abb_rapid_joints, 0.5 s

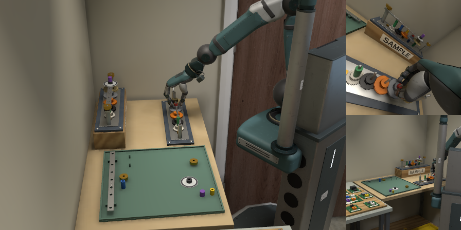R joints -36 -2 135 10 0, 395 261 873, 0 0 -100, 81 59 0, 19, tips 15 29 124, 24 63 125, 6 64 125. Torso joints 470. Base. Camera -689 1231 1641, 65 -57 -49, -66 -75 0
MoveAbsJ [-35.8,-2.1,134.8,10.2,0.0], vmax, fine, tool0;
g_MoveTo 19.3;
Set_thumb [14.7,29.2,124.3];
Set_index [24.0,63.4,125.3];
Set_middle [6.0,63.6,125.3];
Set_torso [470.1];
Set_base [0.0,0.0,0.0];

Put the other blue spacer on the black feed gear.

MoveAbsJ [-36.4,-3.9,133.5,13.4,0.0], vmax, fine, tool0;
g_MoveTo 18.2;
Set_thumb [14.8,29.4,123.9];
Set_index [24.0,63.0,125.1];
Set_middle [6.0,63.0,125.1];
